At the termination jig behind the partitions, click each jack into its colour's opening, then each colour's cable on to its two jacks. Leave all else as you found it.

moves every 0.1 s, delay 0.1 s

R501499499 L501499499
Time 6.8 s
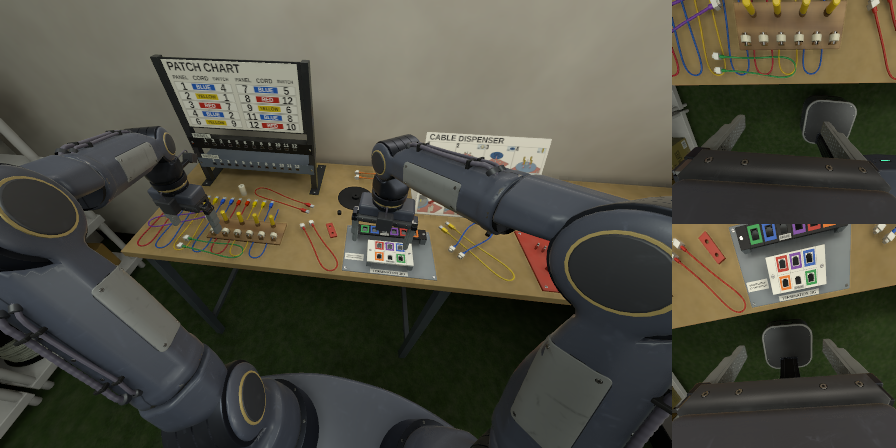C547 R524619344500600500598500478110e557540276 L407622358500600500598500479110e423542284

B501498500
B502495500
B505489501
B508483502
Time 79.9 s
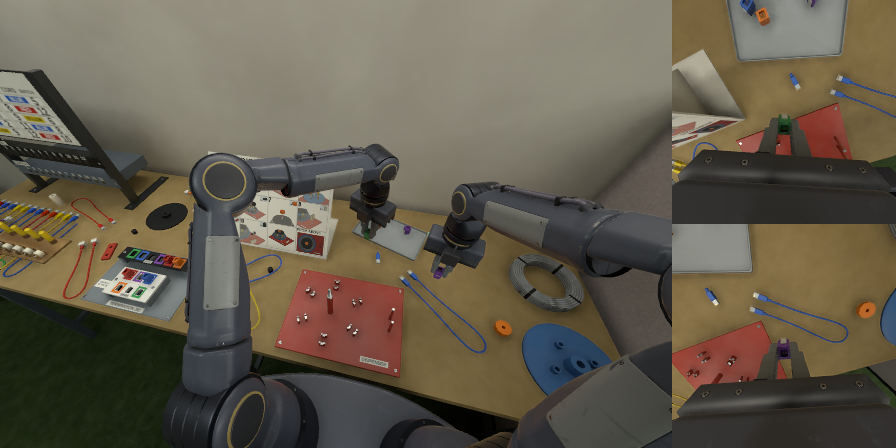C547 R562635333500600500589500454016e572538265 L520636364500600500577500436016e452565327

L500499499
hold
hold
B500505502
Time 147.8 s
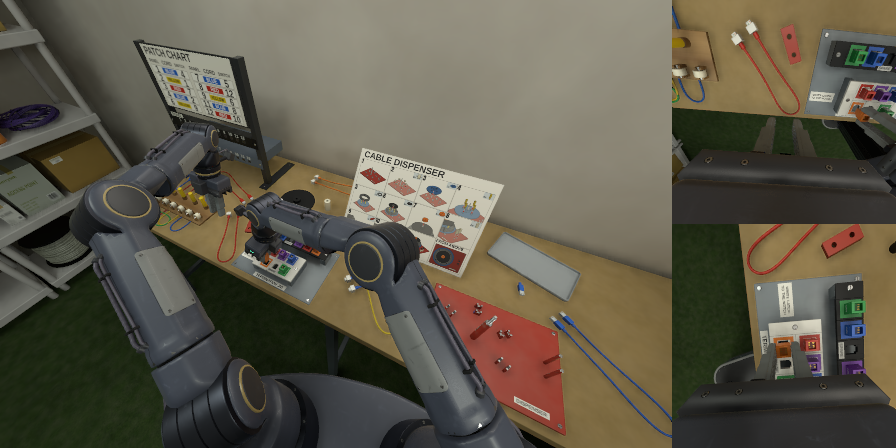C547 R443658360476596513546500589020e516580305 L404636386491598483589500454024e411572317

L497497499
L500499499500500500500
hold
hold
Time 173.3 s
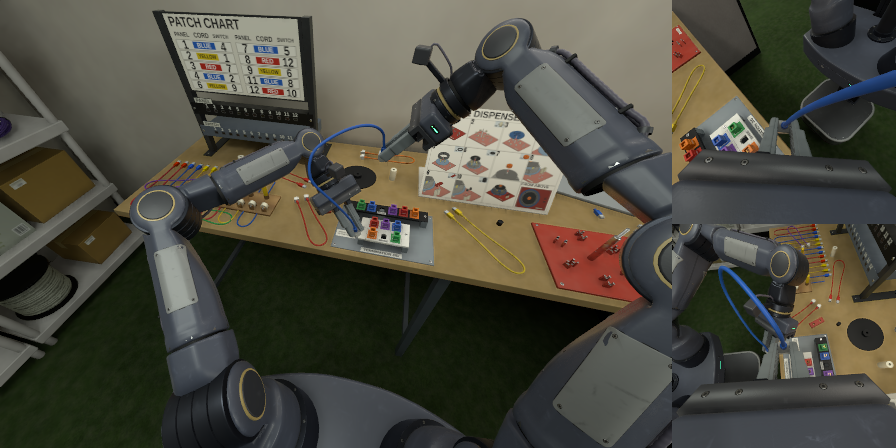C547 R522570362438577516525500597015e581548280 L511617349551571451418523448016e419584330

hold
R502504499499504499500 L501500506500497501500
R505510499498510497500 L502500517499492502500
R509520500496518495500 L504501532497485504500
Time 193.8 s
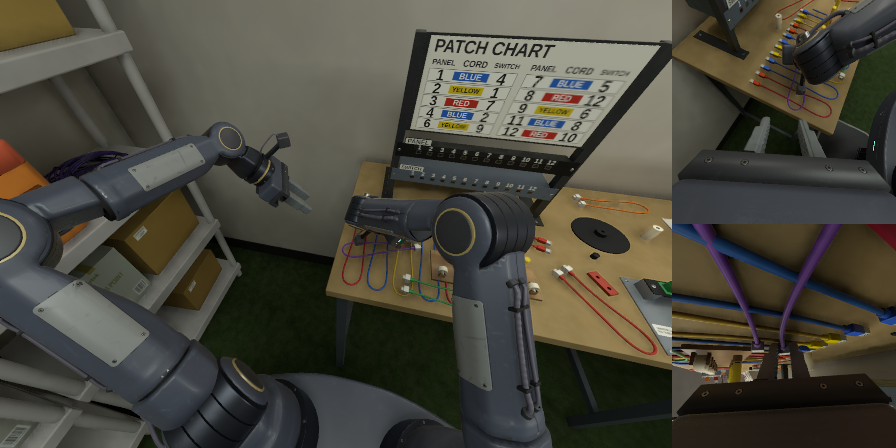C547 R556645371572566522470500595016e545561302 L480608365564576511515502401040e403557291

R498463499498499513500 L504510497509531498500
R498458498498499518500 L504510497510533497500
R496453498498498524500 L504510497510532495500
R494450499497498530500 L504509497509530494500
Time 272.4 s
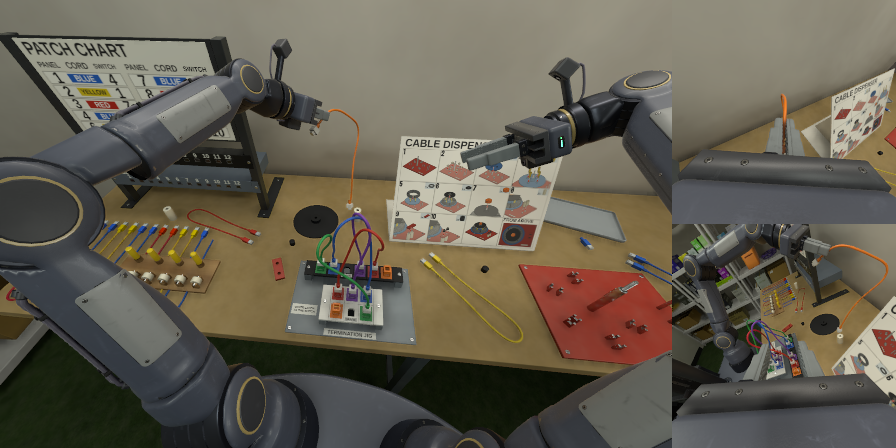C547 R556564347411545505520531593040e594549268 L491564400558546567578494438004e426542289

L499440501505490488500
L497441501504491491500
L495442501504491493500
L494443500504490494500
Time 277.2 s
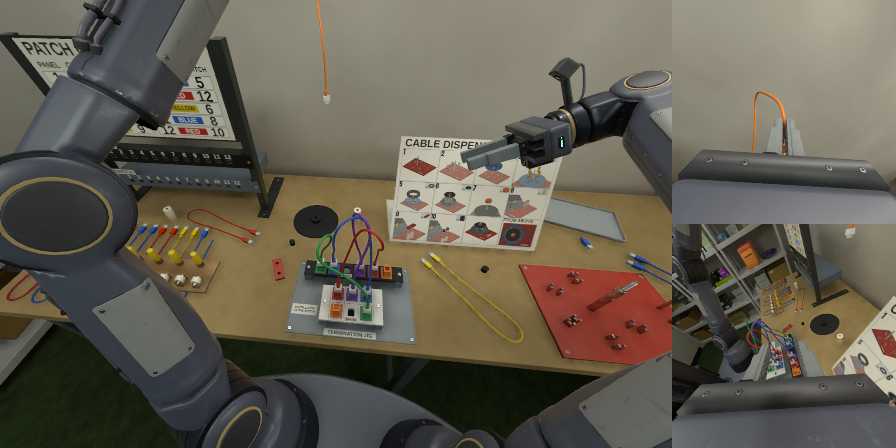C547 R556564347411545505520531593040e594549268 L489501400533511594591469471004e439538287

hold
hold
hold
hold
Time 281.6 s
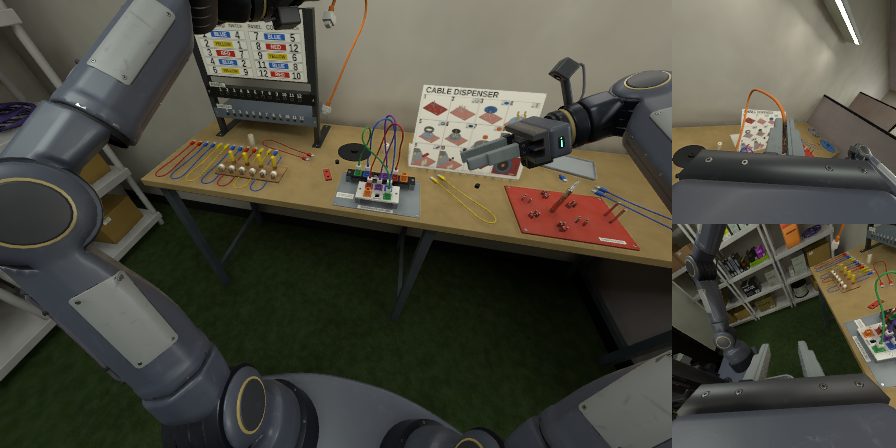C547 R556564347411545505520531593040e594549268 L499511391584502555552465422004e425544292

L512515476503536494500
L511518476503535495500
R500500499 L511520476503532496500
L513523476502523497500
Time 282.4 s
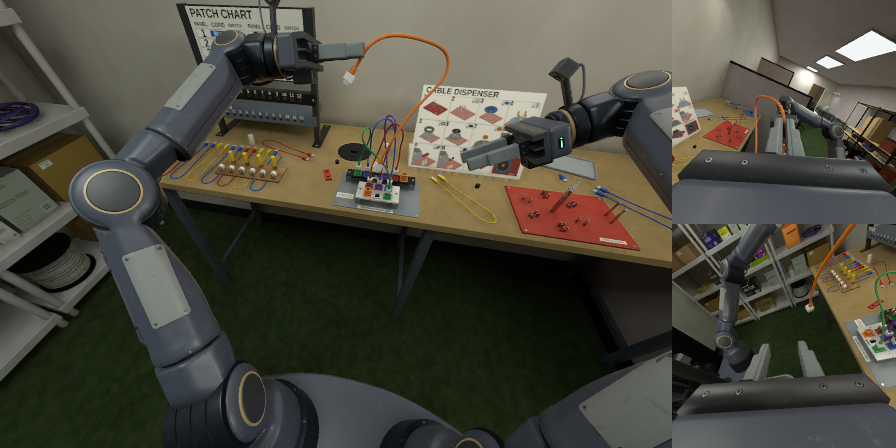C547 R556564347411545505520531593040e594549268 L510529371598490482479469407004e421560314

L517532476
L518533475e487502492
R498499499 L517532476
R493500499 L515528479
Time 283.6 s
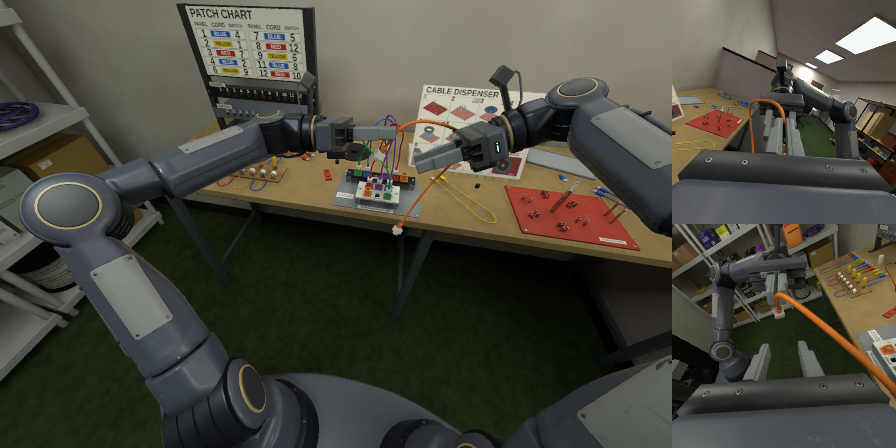C547 R533567348411545505520531593040e589546267 L524554354598490481479469407004e412561308

R492500499
hold
hold
hold
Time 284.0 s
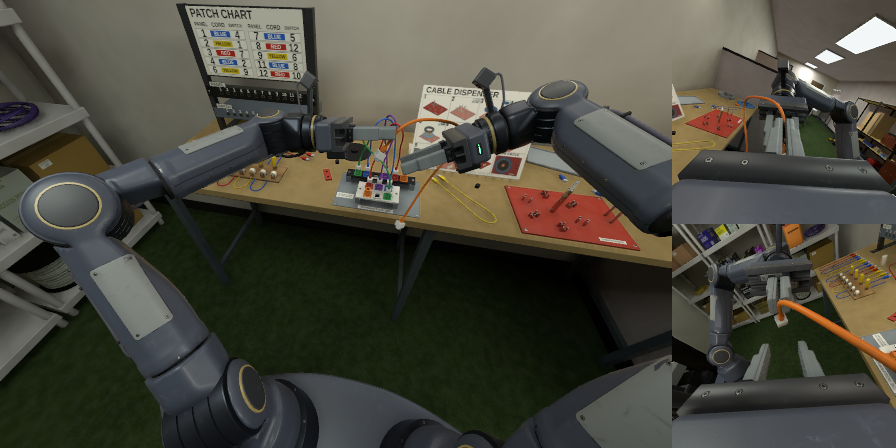C547 R528568348411545505520531593040e588545267 L524554354598490481479469407004e412561308

hold
hold
hold
hold
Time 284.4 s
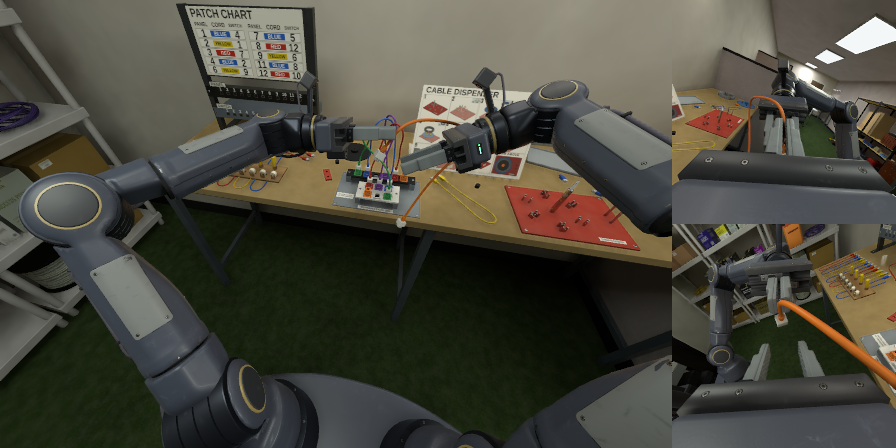C547 R528568348411545505520531593040e588545267 L524554354598490481479469407004e412561308

hold
hold
hold
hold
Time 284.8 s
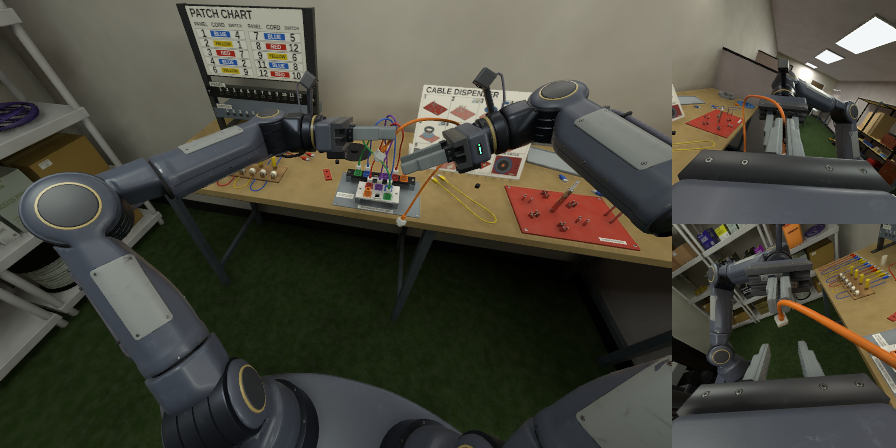C547 R529568348411545505520531593040e588545267 L524554354598490481479469407004e412561308

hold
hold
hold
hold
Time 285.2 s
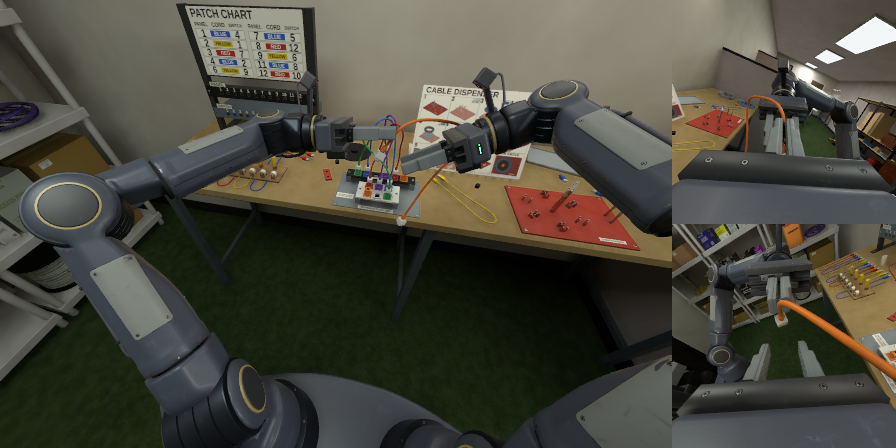C547 R529568348411545505520531593040e588545267 L524554354598490481479469407004e412561308

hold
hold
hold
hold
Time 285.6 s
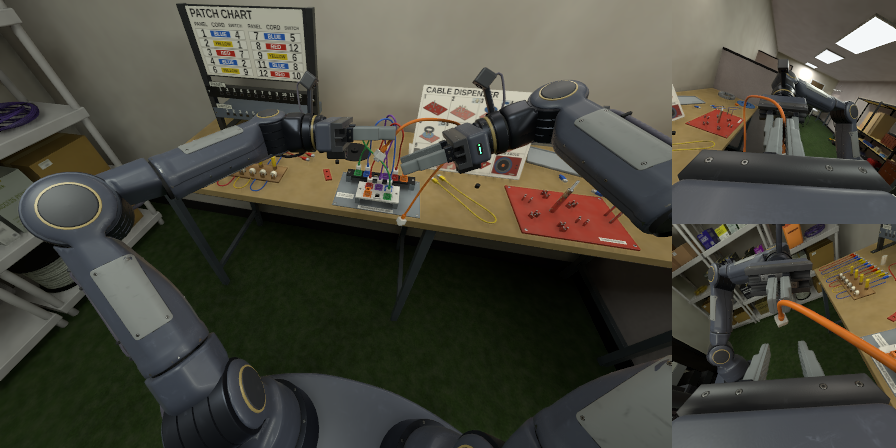C547 R529568348411545505520531593040e588545267 L524554354598490481479469407004e412561308

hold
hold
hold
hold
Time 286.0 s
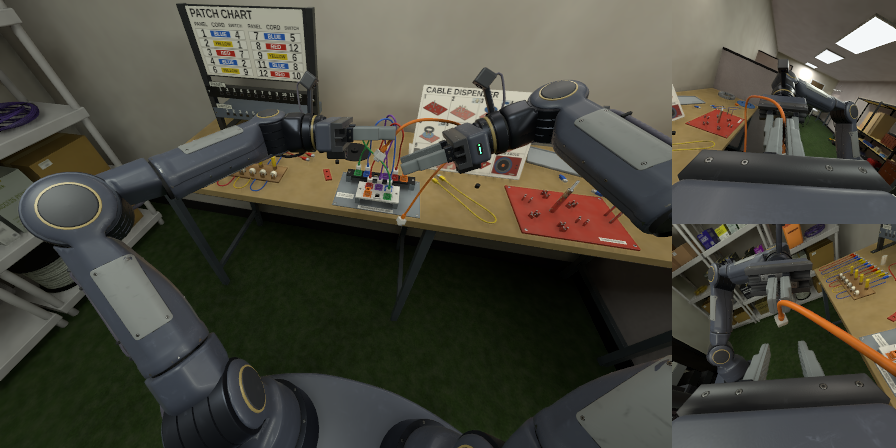C547 R529568348411545505520531593040e588545267 L524554354598490481479469407004e412561308

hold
R499499500501499501500
R497499500502497502500
R495498501503493504500
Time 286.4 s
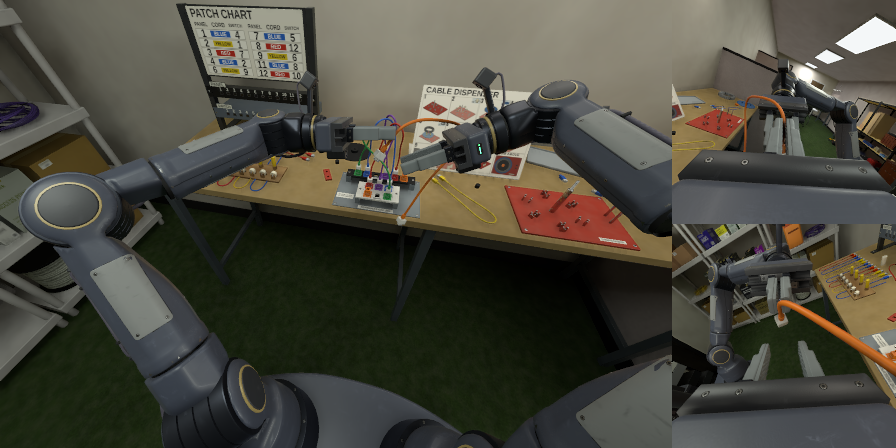C547 R528568348410544505520530593040e588545268 L524554354598490481479469407004e412561308

R493498502503491505500
R493498504504490506500
R492497504505489507500
R491496503505489508500
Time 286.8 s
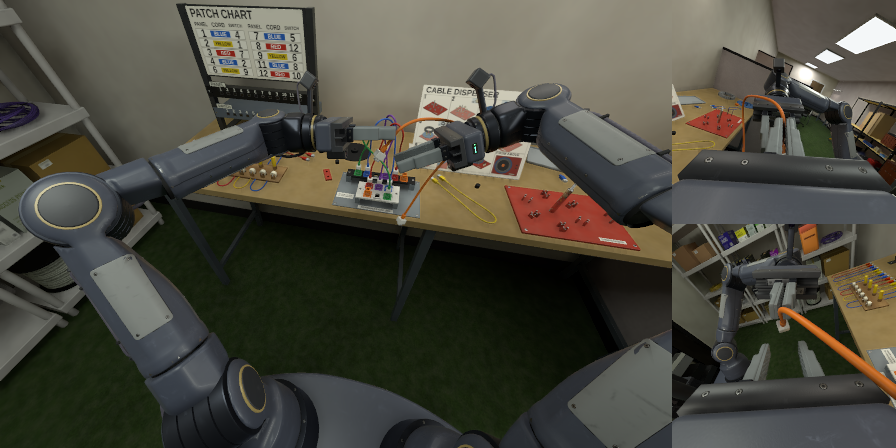C547 R526567350408538496507527596040e589549274 L524554354598490481479469407004e412561308

R490496502504491508490
R488494501503493506500
R487492501502496503500
R488492500501498501500
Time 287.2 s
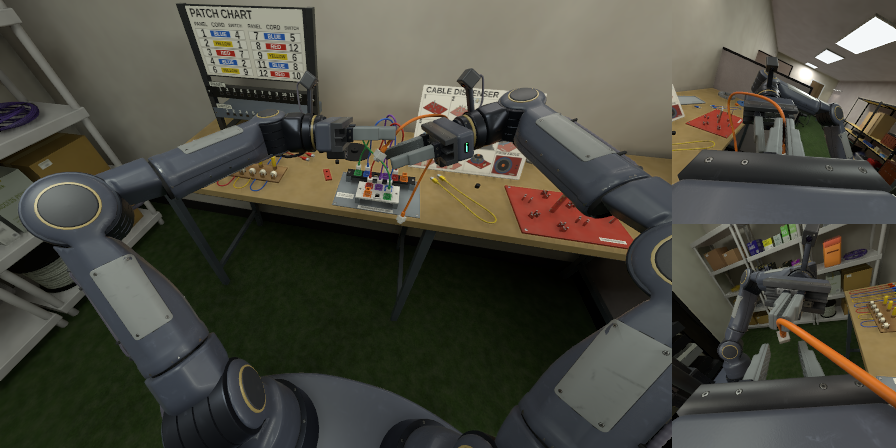C547 R521566351405528485491521597037e589554283 L524554354598490481479469407004e412561308

R490493499
R494495499
hold
hold
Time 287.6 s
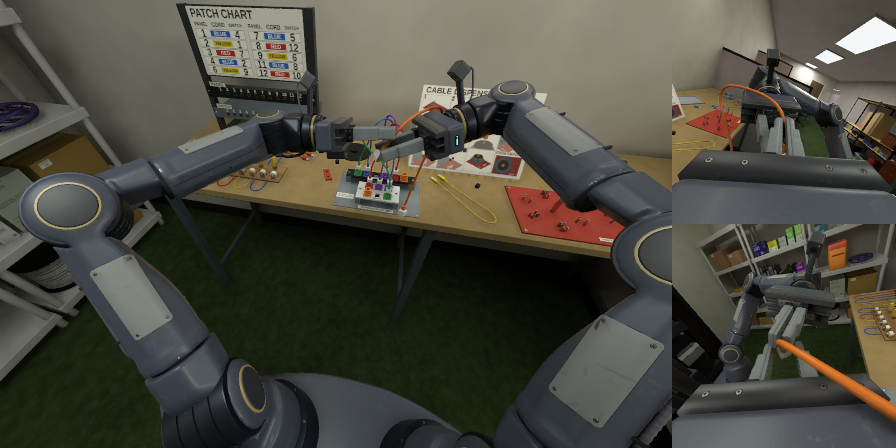C547 R517563352405528483489520597030e587554285 L524554354598490481479469407004e412561308

R500500498500500500470
hold
R500499499
hold
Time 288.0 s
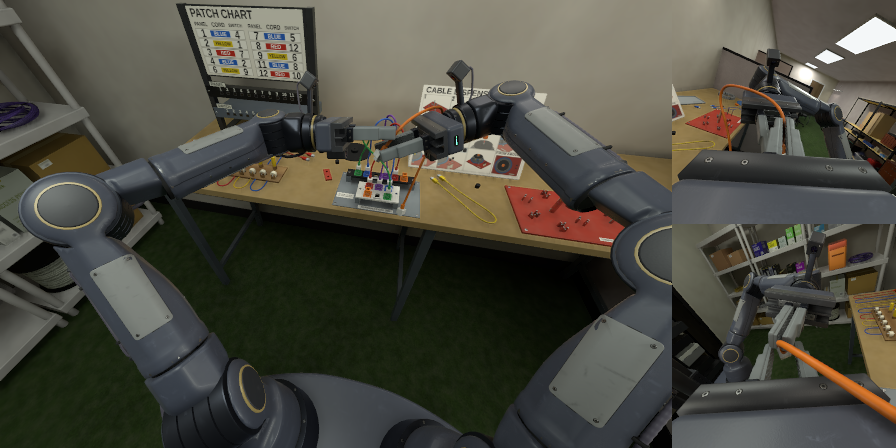C547 R517563352405528483489520597023e587554285 L524554354598490481479469407004e412561308

hold
hold
hold
hold
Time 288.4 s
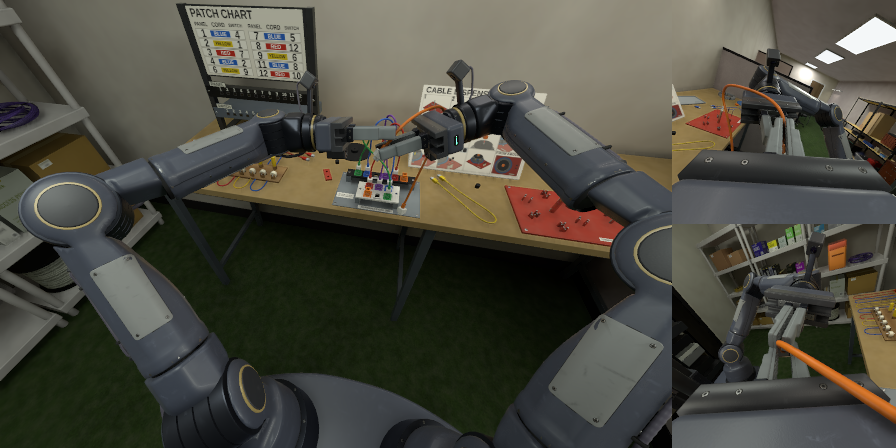C547 R517563352405528483489520597016e587554285 L524554354598490481479469407004e412561308

hold
hold
R501499498
hold
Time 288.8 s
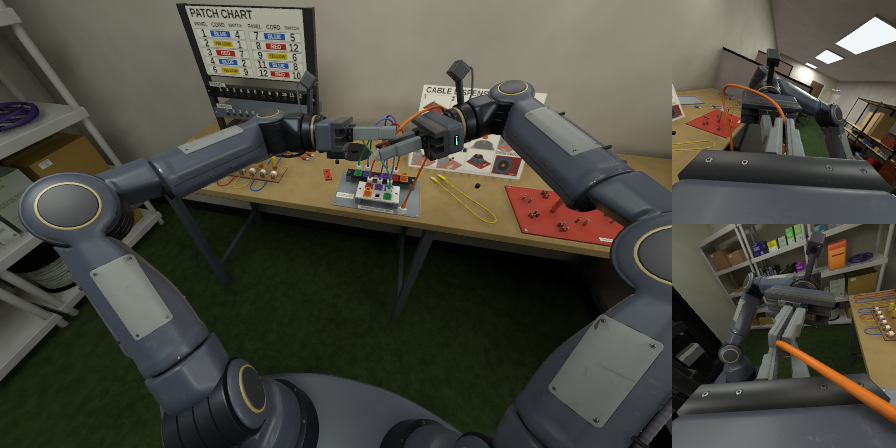C547 R517563352405528483489520597016e587554285 L524554354598490481479469407004e412561308

hold
hold
L499500499500500500520
hold
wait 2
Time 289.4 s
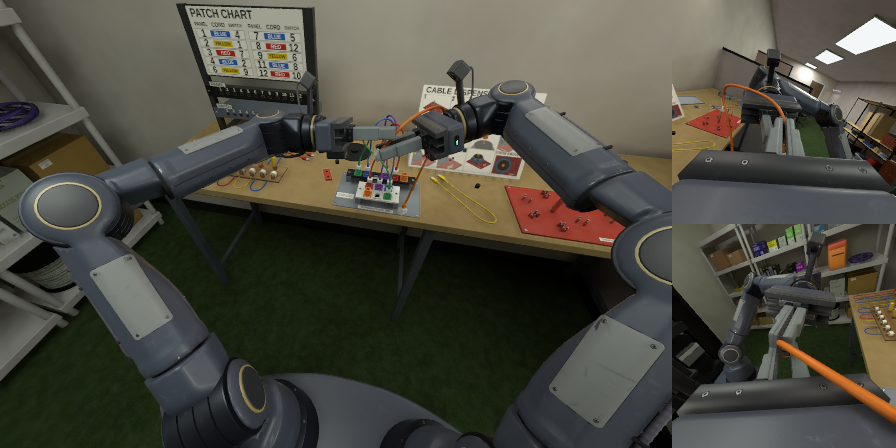C547 R517563352405528483489520597016e587554285 L524554354598490481479469407004e412561308

hold
hold
hold
L498499499
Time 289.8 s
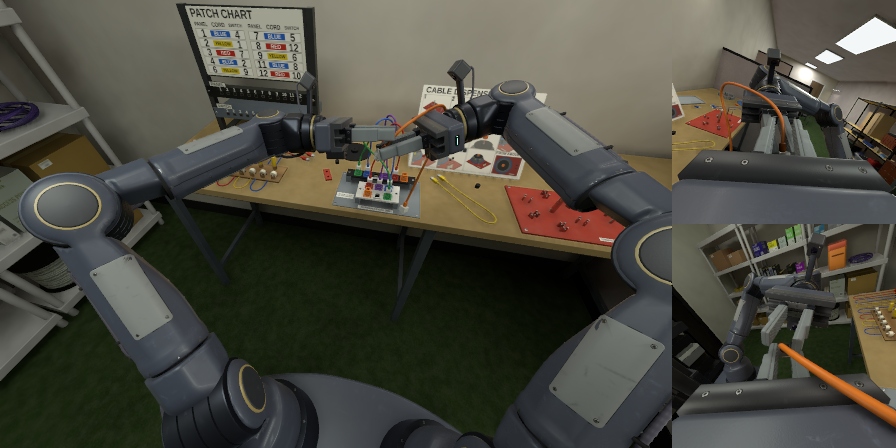C547 R517563352405528483489520597016e587554285 L524554354598490481479469407024e412561308

R499500498501500498500 L493500500
R499501498502500494500 L484501502
R498502497503500491500 L475502503500500500516
R498503497503500488500 L467506505
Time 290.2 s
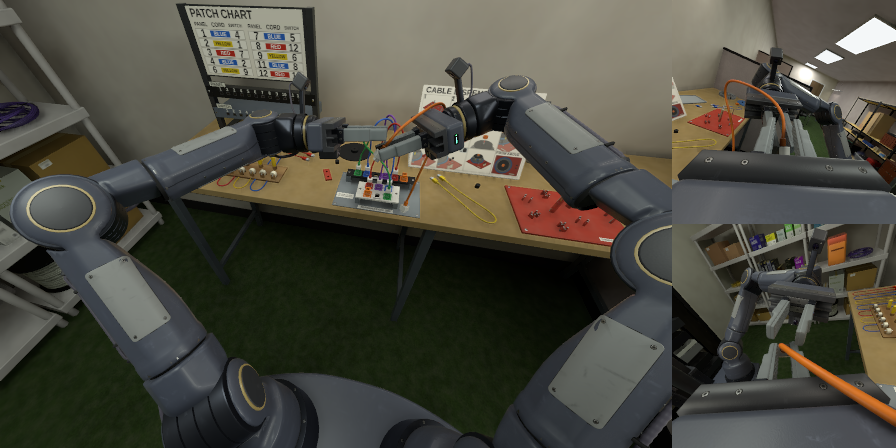C547 R517563351407533484490519598016e586554284 L519555355598490482479469407024e411561307

R498504497504500486500 L460511507
R498504497504500486500 L460520509502499503500
R498504496504500487500 L465529511505497508500
R499503496504500487500 L476538511508496516500
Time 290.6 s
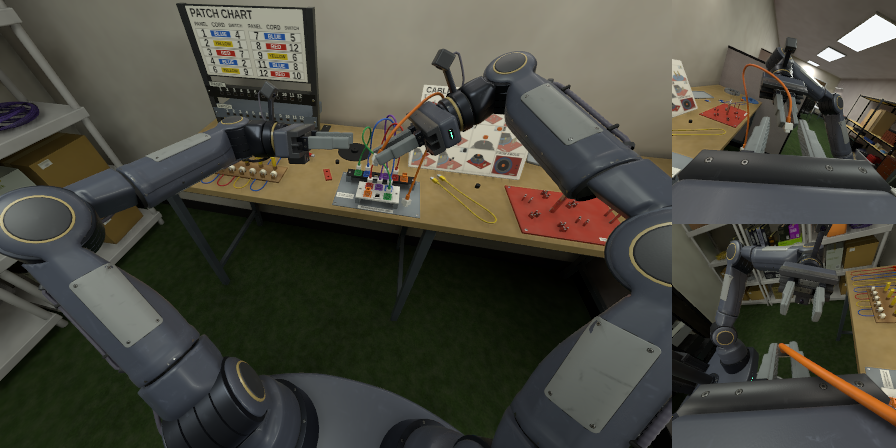C547 R516565351415551486493516599016e582551283 L503562358598493483482470406040e405562302

R499503497504500486500 L487547511512495524500
R499503497504500486500 L493553512515494529500
R499503496503500486500 L495554512515495531500
R500503496503499487500 L495550511514496529500
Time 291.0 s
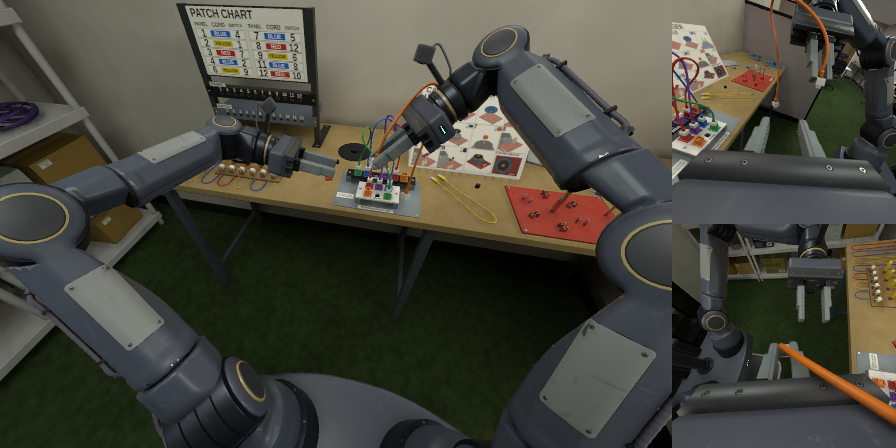C547 R516567350427568489496511599016e577548283 L497582364595530493498483401040e407558298

R500503497503499486500 L495544510512497526500
R500503497504499486500 L496529507508498518500
R499503496504499487500 L498515503505499511500
R499502496503500487500 L499506500
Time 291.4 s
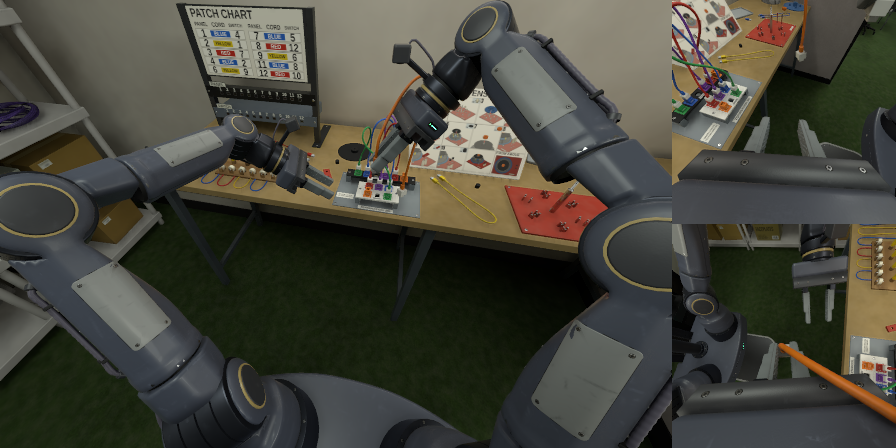C547 R515568349443582492496507600016e571547283 L495599368580560502504498400040e412553297

R500502497503500486500
R500502497503499486500
R500502497503499486500
R500502497503499487500
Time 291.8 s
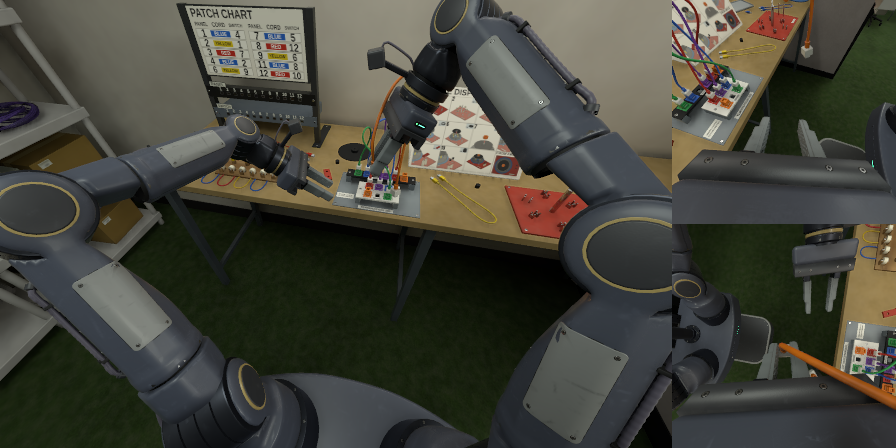C547 R515570348460592496496503600016e565545282 L495600368579561503504500400040e413552297

R500502497503499488500
R501501497502499491500
R501500497502500494500
R501500498501500497500
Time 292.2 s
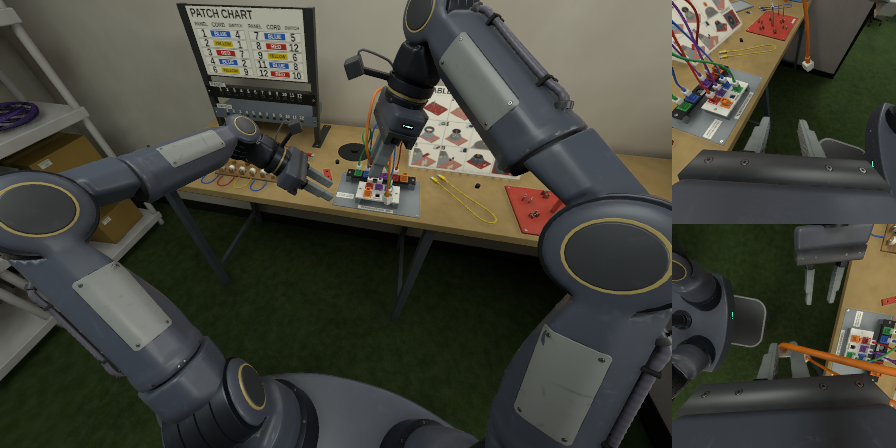C547 R515570347476597499496500600016e560544282 L495600368579561503504499400040e413552297

hold
hold
hold
hold
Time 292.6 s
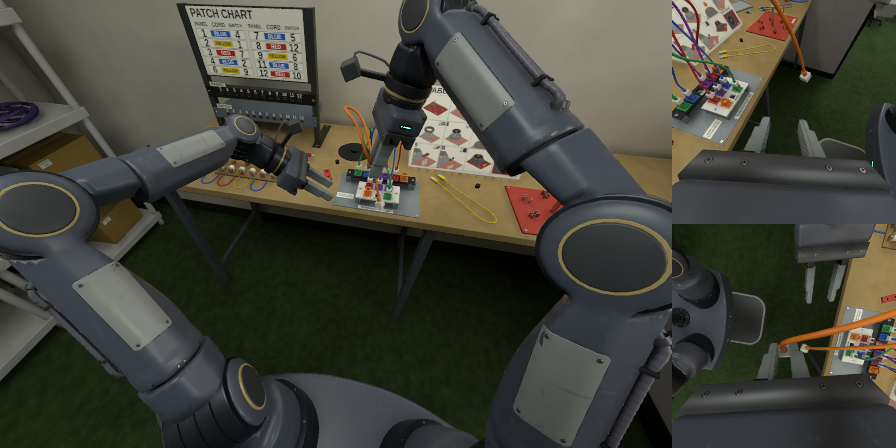C547 R515571347477597499495500600016e559544282 L495600368579561503504499400040e413552297

hold
hold
L502499498
hold
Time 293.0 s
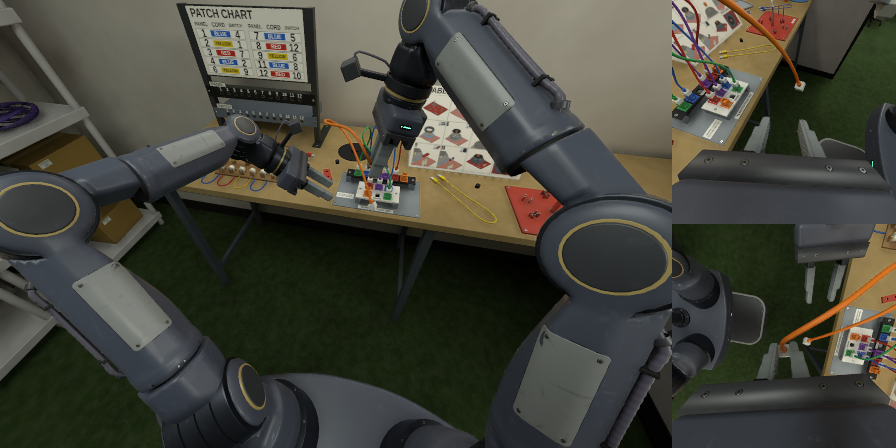C547 R515571347477597499495500600016e559544282 L495600368579561503504499400040e413552297

L501499499
hold
hold
hold
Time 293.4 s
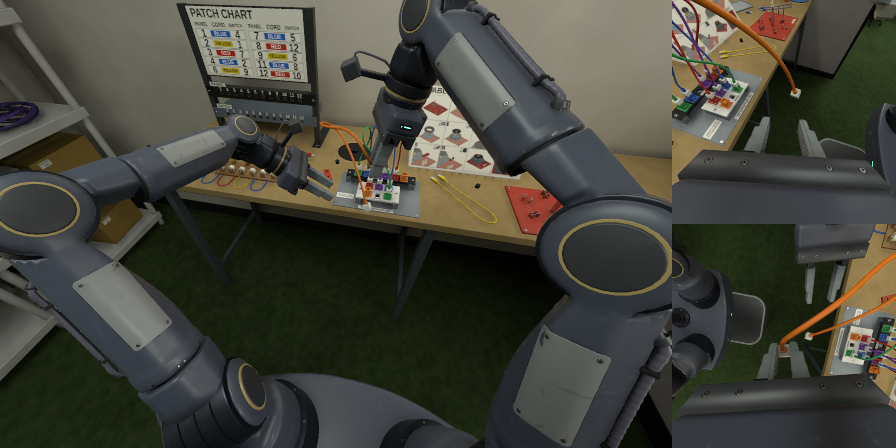C547 R515571347477597499495500600016e559544282 L495600368579561503504499400040e413552297

hold
hold
hold
hold
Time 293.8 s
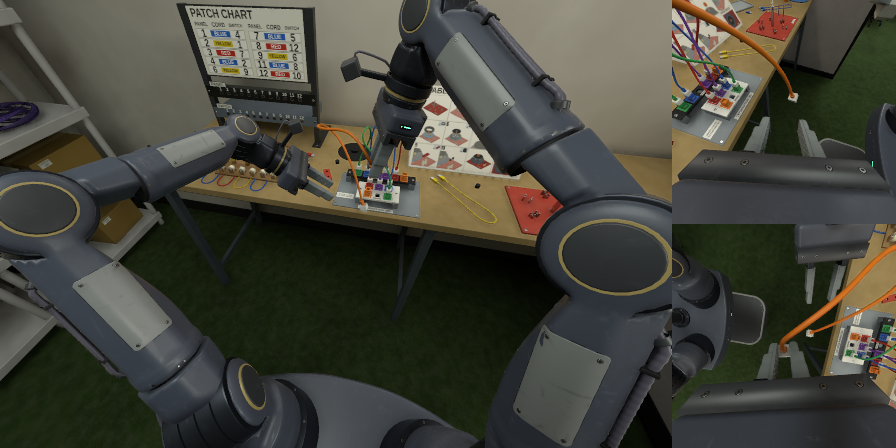C547 R515571347477597499495500600016e559544282 L495600368579561503504499400040e413552297

hold
hold
hold
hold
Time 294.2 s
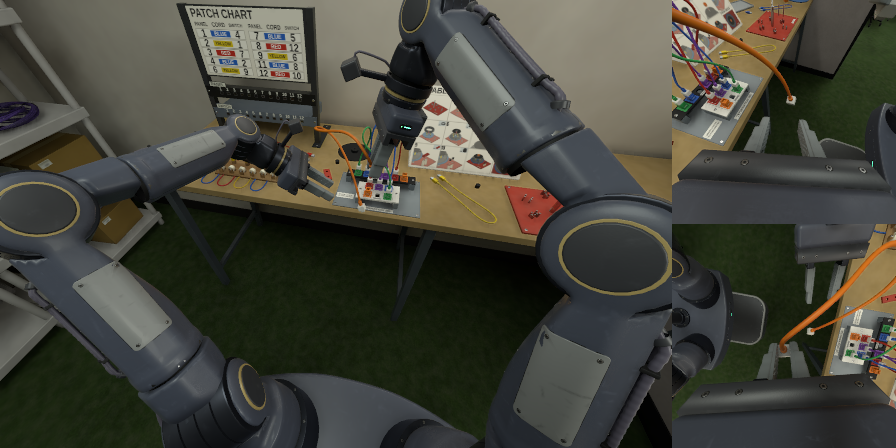C547 R515571347477597499495500600016e559544282 L495600368579561503504499400040e413552297

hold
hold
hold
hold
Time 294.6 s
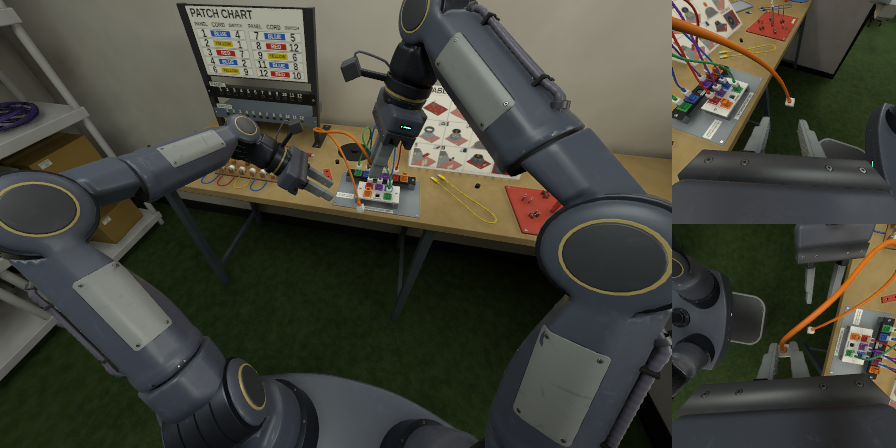C547 R515571347477597499495500600016e559544282 L495600368579561503504499400040e413552297

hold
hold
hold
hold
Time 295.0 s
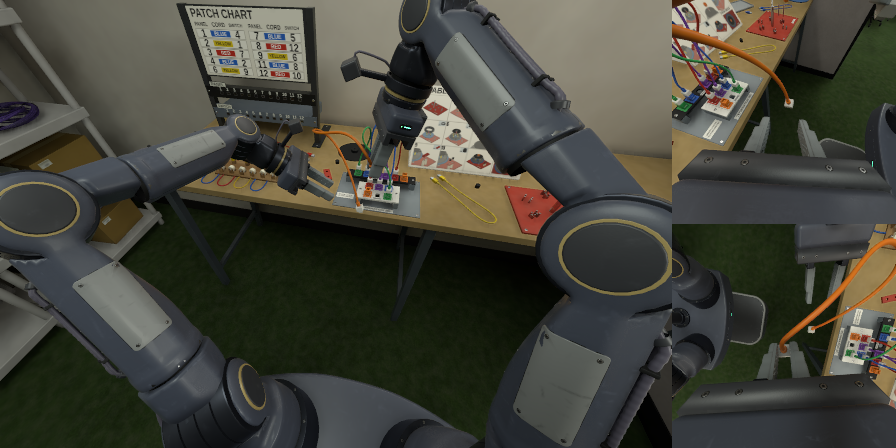C547 R515571347477597499495500600016e559544282 L495600368579561503504499400040e413552297

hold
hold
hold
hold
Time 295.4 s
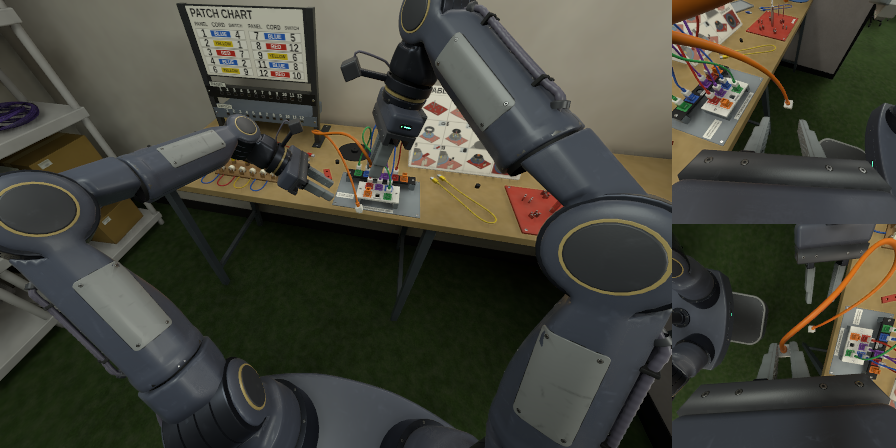C547 R515571347477597499495500600016e559544282 L495600368579561503504499400040e413552297

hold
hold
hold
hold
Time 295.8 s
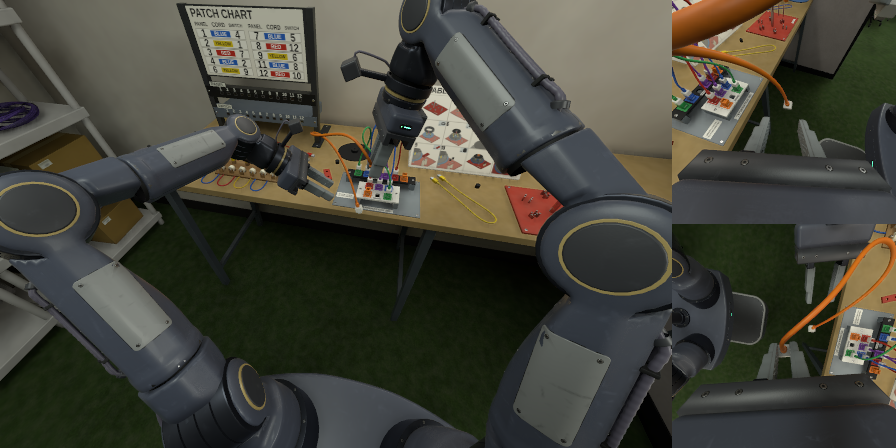C547 R515571347477597499495500600016e559544282 L495600368579561503504499400040e413552297

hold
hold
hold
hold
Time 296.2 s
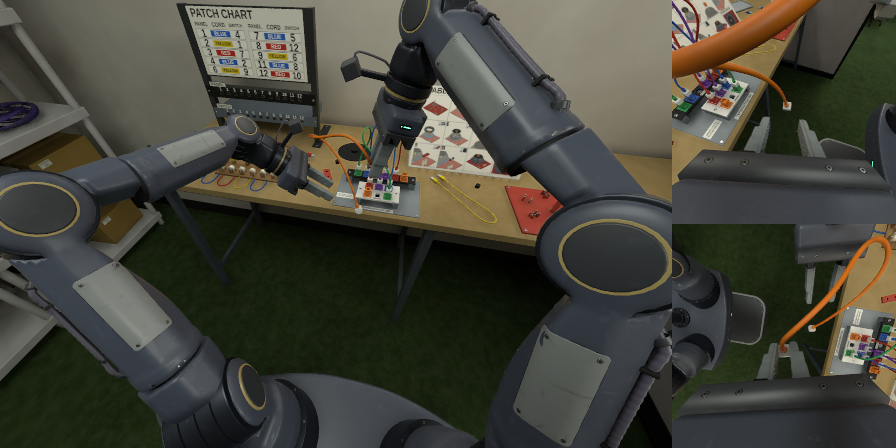C547 R515571347477597499495500600016e559544282 L495600368579561503504499400040e413552297

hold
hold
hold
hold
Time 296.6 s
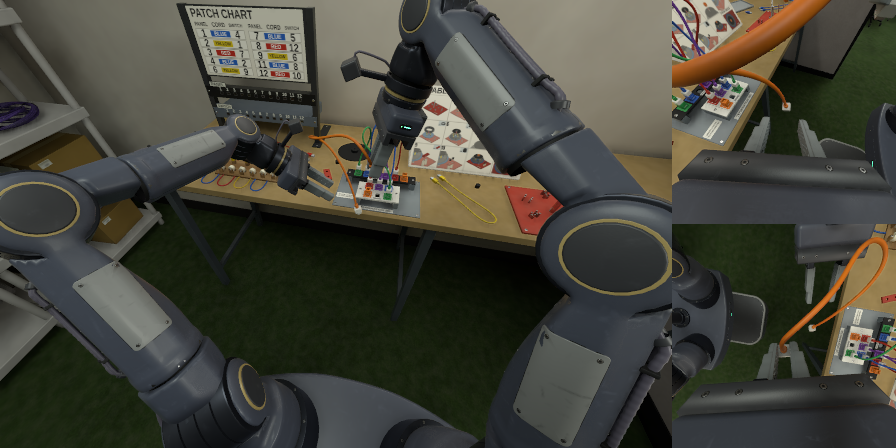C547 R515571347477597499495500600016e559544282 L495600368579561503504499400040e413552297

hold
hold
L504504498499501499500
L508511497497503497500
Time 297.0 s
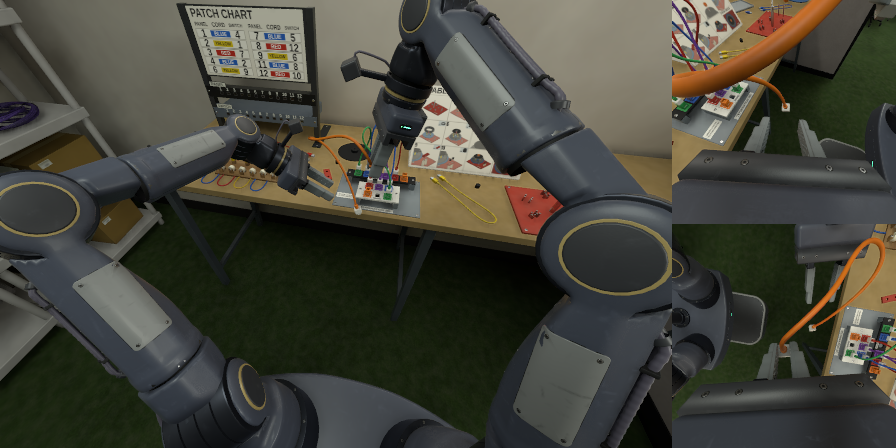C547 R515571347477597499495500600016e559544282 L495600368579561503504499400040e413552297

L513521497494506495500
L517528497491508493500
L518529497491508493500
L516525497493507493500
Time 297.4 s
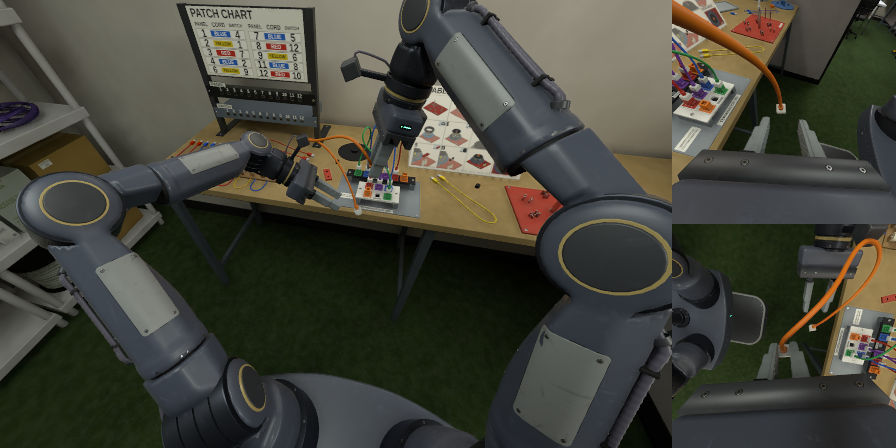C547 R515571347477597499496500600016e559544282 L501610368583554489494489401040e412560306

L510514497496505496500
L505506498498502498500
L502501498
L500500499500500500500
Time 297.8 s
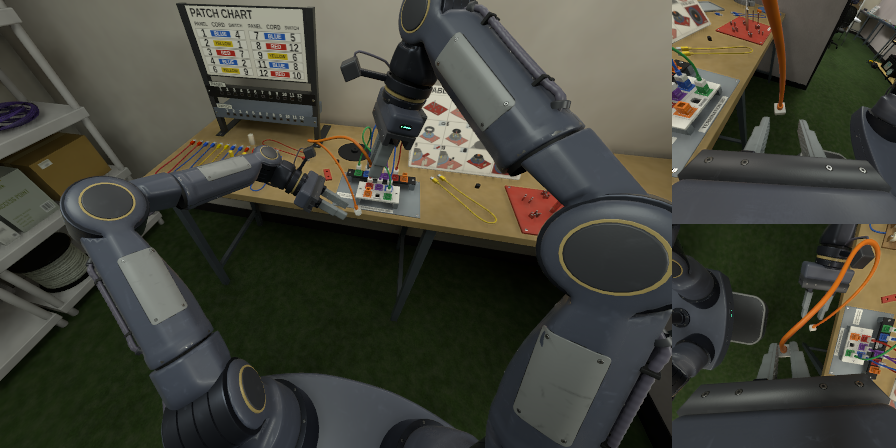C547 R515571347477597499495500600016e559544282 L504616367585549482488484402040e412568315

L500499499
hold
hold
L502500499500499500500
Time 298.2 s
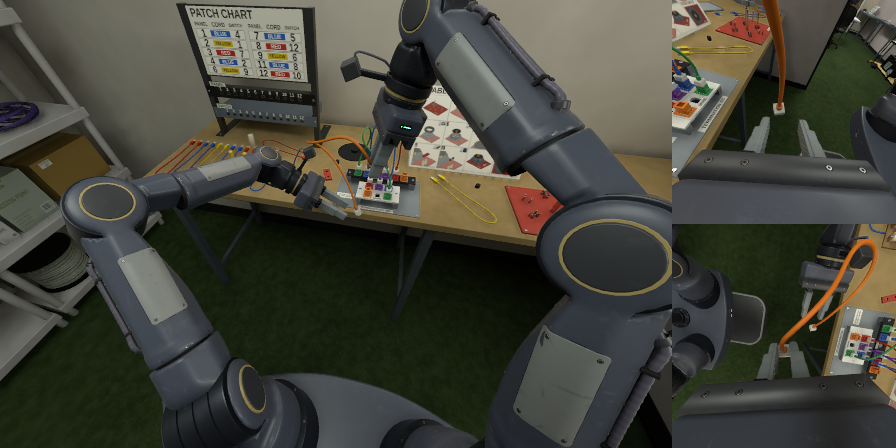C547 R515571347477597499495500600016e559544282 L504616367585549481488484402040e412568315

L503501500499497500500
L507502501499495500500
L511502501498493500490
L515500501498494499500
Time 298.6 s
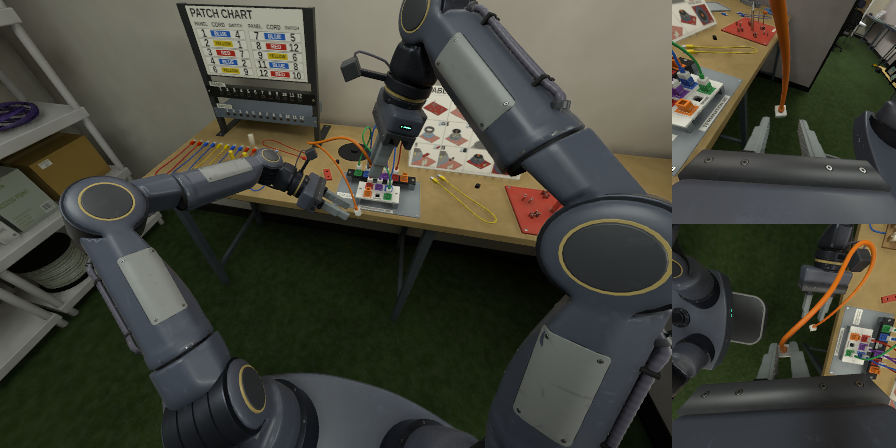C547 R515571347477597499495500600016e559544282 L506617368586548485493483402040e412567315

L516497500
L514496500500499500500
L510496500
L505497499
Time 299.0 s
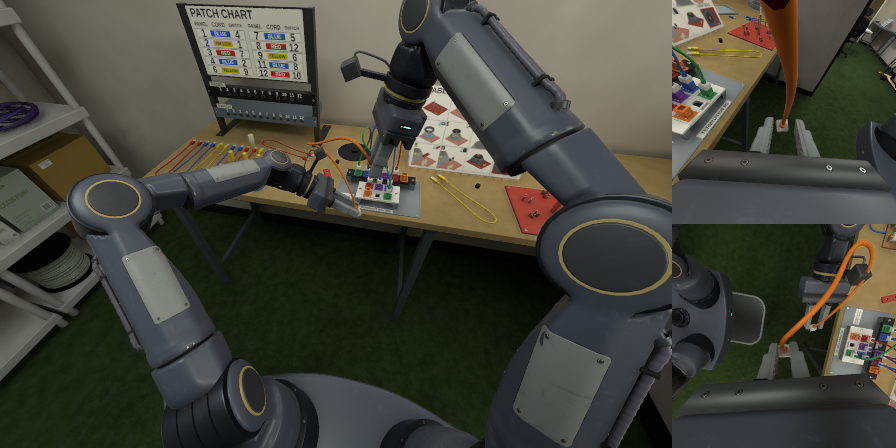C547 R515571347477597499495500600016e559544282 L512616368587548489497481402030e414567316

hold
hold
L500499499500500500470
hold
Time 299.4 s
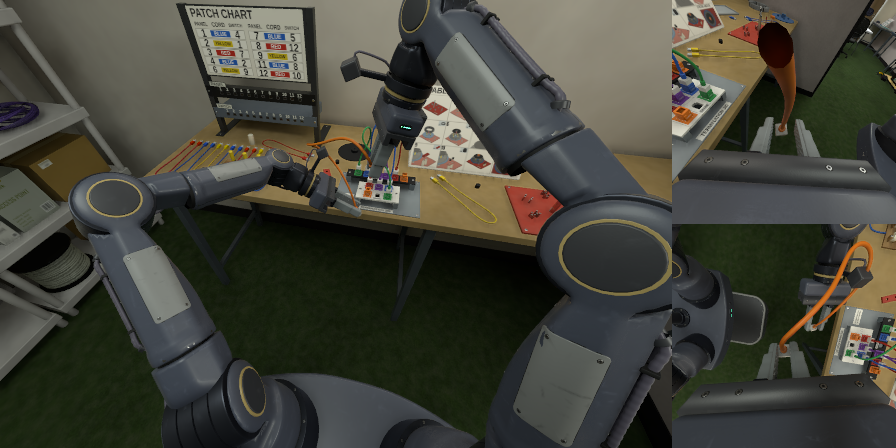C547 R515571347477597499495500600016e559544282 L513615368587548489497481402030e414567316

hold
hold
hold
hold
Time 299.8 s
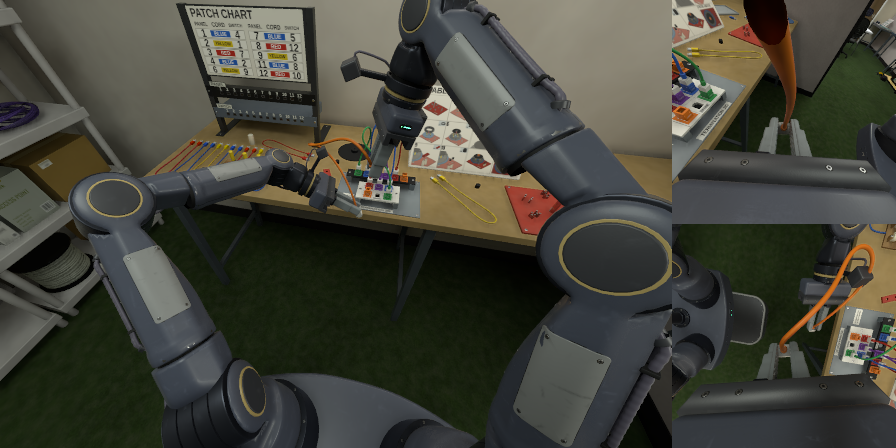C547 R515571347477597499495500600016e559544282 L513615368587548489497481402016e414567316

hold
hold
hold
R501500499 L500499498501500501500
R504505498501502501500 L495498495502499503500
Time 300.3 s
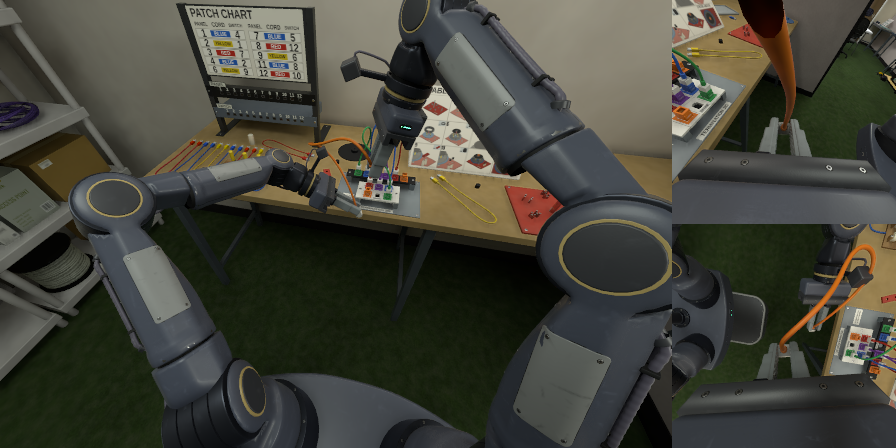C547 R515571347477597499495500600016e559544282 L513615368587548489497481402016e414567316

R509512497502505504500 L487495490503499507500
R518523496503510507500 L474491483506499513500
R525534495504514510500 L464488477509499518500
R528540493505516513500 L460487475509498520500
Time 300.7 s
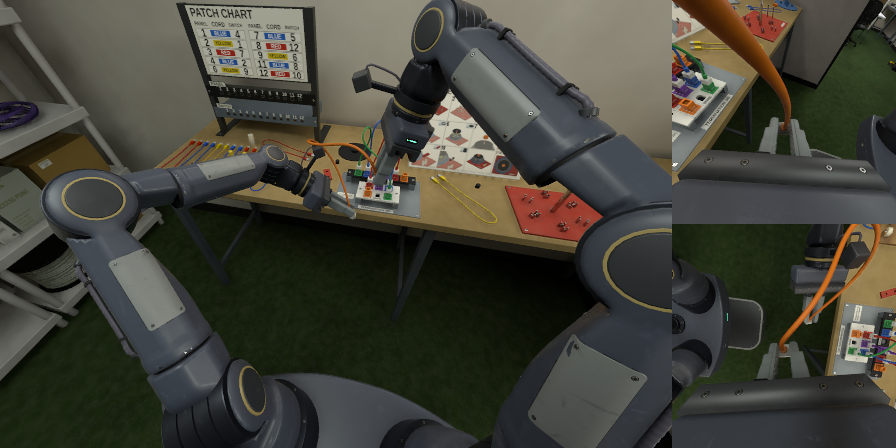C547 R519577347472596503503498600016e566542276 L507614365582557492501486401016e414559308

R530543493505517514500 L461487476509499520500
R531543494503517515500 L472490483506500515500
R531544495502517515500 L483494490503500509500
R527539496502515514500 L493498496
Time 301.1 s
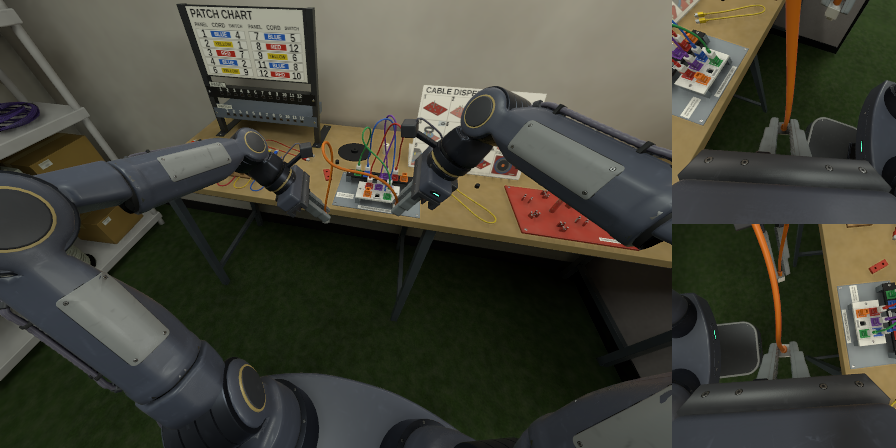C547 R531594345456588518528495596016e579539260 L491609356564577502504499400016e418545288

R521530496502511511500 L498499498500500501500
R514519497501507507500
R508510498500504504500
hold
